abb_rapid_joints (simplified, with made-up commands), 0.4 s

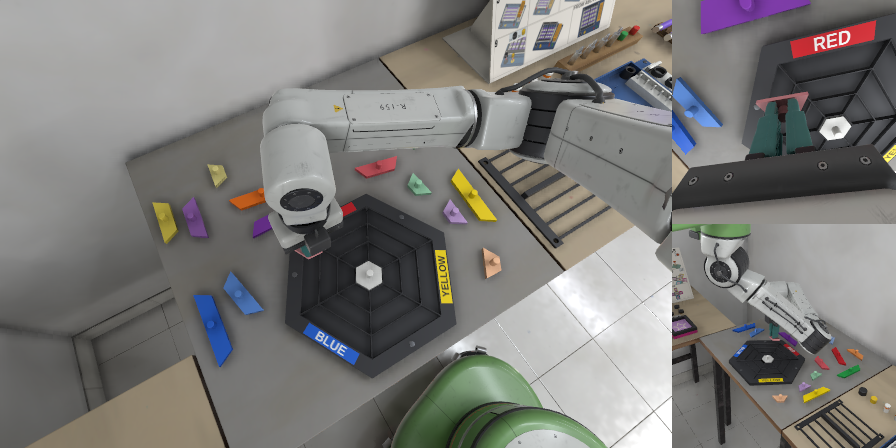R joints 64 53 -101 117 -128 98 72, 654 44 80, 0 0 -100, -30 -96 0, 12. Torso joints 530. Base. Head -45 66. Camera 484 153 608, 29 -29 -91, -71 -71 0
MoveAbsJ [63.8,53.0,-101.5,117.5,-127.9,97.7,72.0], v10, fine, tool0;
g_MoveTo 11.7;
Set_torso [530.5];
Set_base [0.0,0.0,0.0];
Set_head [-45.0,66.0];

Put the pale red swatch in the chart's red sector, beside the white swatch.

MoveAbsJ [78.9,57.2,-113.0,124.4,-129.4,92.1,67.3], v200, fine, tool0;
g_MoveTo 0.0;
Set_base [0.2,-0.1,0.0];
